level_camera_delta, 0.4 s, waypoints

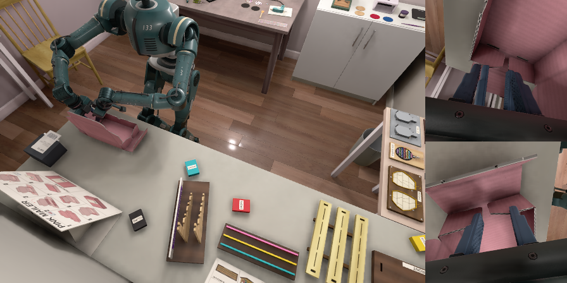R -614 917 758, 20 97 10, 37 -17 91, 39. L -563 884 752, -52 83 19, -23 8 -97, 45. Base. Camera 976, 0 83 56, 100 -1 0

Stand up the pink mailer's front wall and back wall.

R498508499500500501501 L544470478517471492500 B499500500
